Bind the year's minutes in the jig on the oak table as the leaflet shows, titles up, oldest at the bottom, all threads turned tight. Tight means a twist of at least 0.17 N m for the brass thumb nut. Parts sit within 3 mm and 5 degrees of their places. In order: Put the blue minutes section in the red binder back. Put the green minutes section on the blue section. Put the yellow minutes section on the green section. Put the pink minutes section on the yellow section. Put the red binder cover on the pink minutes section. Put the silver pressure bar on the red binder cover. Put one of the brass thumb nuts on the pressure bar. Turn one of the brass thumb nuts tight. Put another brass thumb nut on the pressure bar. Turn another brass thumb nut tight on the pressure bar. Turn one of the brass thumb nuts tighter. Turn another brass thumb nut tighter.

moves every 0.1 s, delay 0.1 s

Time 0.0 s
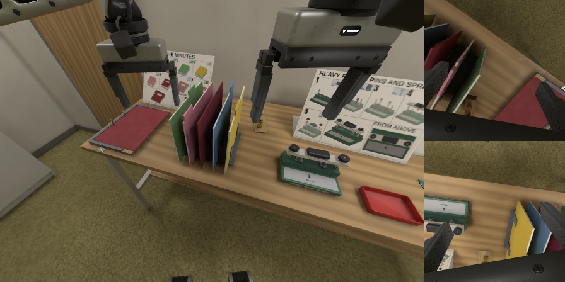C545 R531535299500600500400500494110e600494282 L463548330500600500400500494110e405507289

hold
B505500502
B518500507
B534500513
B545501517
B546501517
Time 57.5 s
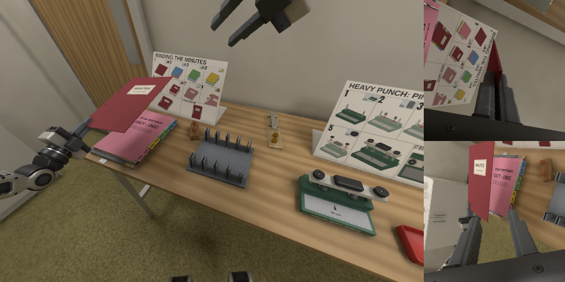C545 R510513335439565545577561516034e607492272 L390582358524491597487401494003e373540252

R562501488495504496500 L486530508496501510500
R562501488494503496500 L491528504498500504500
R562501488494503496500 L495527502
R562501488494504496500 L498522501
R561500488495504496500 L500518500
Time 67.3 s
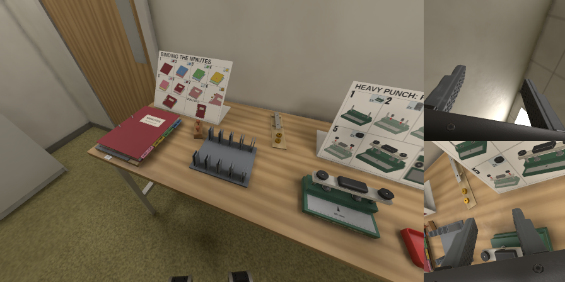C545 R635559318474577558576554463045e625550227 L400503304539438568479422441070e377527193

B479499552
R500499500 B476499559
B474498565
L499500499 B472498571
R500501501 B470498576
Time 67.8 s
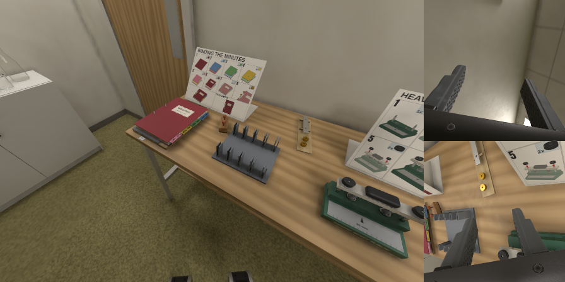C545 R635559318474577558576554463045e625550228 L400503304539438568479422441070e378527190

B469498579
B468497581
B467497582
B467498581
B469498579
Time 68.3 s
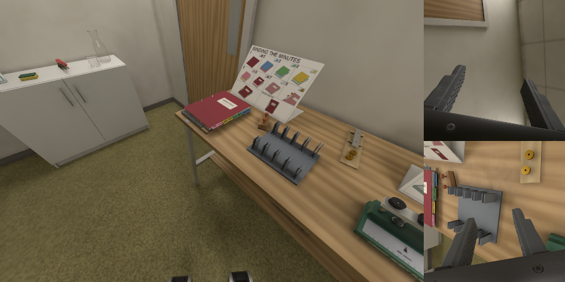C545 R634559318474577558576554463045e625550228 L399503304539438568479422441070e378527190

B470498576
B472498572
B474498567
B476499560
R501500500 B479499553
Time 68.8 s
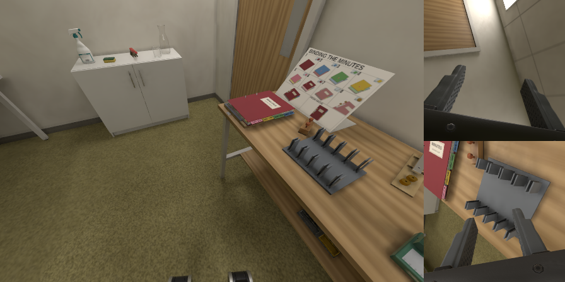C545 R635559318474577558576554463045e625550228 L399503304539438568479422441070e378527191

B482499544
R501500499 L501500501 B486499535
B490500525
B494500516
R501500500 L501500502 B499500506
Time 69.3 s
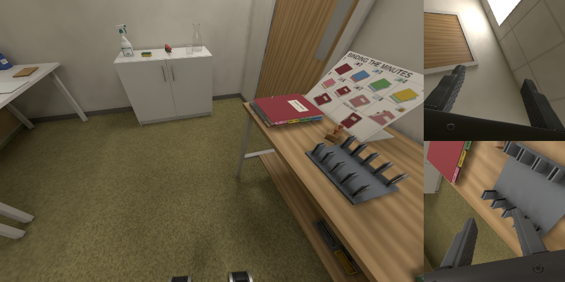C545 R635559318474577558576554463045e625550226 L400503304539438568479422441070e377527195

B505500499
B514500495
B524500493
B534500490
B543500487
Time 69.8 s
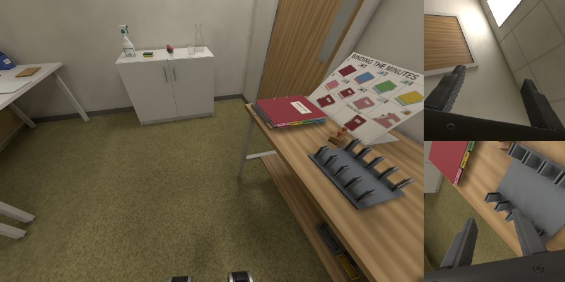C545 R635559318474577558576554463045e625550228 L400503304539438568479422441070e377527198

B550499485
B556499483
B561499481
B566499480
R500500500 B569499479
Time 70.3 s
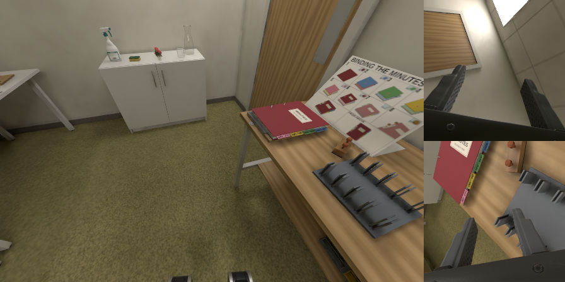C545 R635559318474577558576554463045e625550229 L400503304539438568479422441070e376527200

B570499478
B569498478
B568498479
B566499480
B562499481
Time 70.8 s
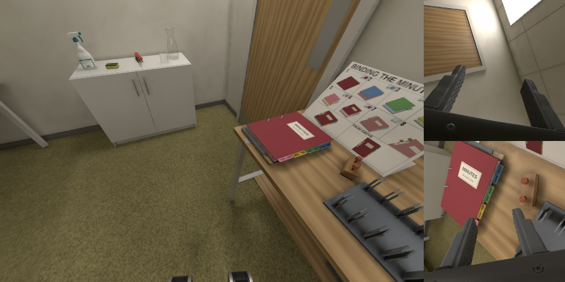C545 R635559317474577558576554463045e625550228 L400503304539438568479422441070e376527200

R499500500 B556499483
B549499485
B542500487
B533500490
B524500493
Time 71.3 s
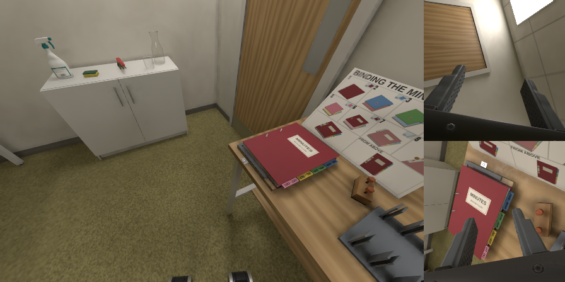C545 R635559317474577558576554463045e625550227 L400503304539438568479422441070e377527197

B515500495
hold
hold
hold
hold
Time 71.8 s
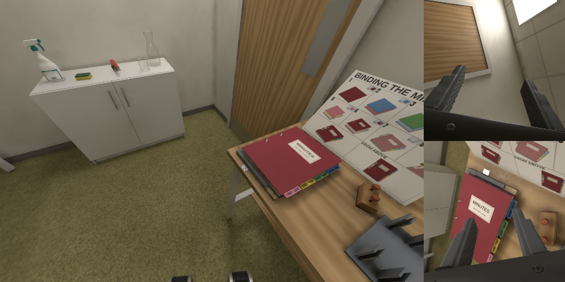C545 R635559318474577558576554463045e625550226 L400503304539437568479422440070e377527196

hold
R500501500 L500501500
R500505500e500505500 L500505500e500505500
R500513500e500513500 L500513500e500514500
R500521500e500520499 L500521500e500520500
